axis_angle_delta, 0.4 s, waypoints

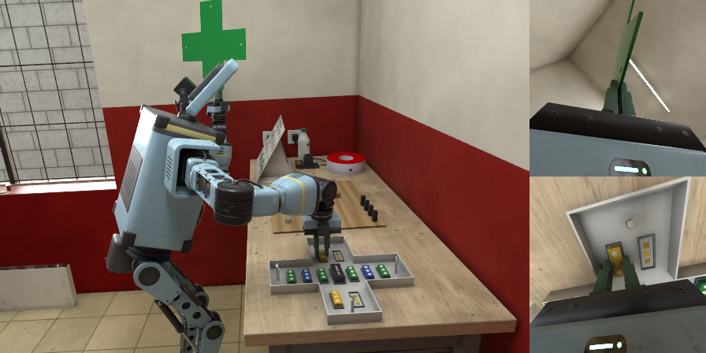R 345 -526 22, 0 -1 -100, 91 -41 0, 19. L 346 342 477, 7 3 100, -87 -49 8, 4. Base. Camera -250 -1416 635, 40 86 -32, 90 -43 -5

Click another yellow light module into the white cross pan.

right position: 0.1 0.0 0.4; rotation: 0.69 0.72 0.02 0.3; gripper: 3.4
left position: -0.2 0.0 0.1; rotation: 0.94 -0.33 0.04 0.2; gripper: 0.0
base: 0.0 0.0 0.0
